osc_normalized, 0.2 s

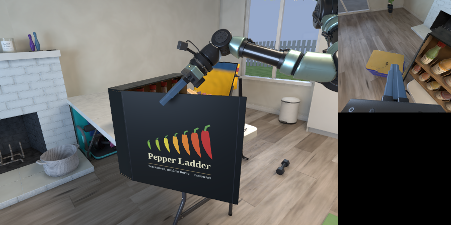R 320 497 1099, 39 64 -67, 85 -52 0, 0. Camera -167 862 1271, 74 -58 -33, -63 -78 -5

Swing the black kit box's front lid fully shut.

[0.150, -0.250, -0.003, -0.010, -0.010, -0.097, 1.00]
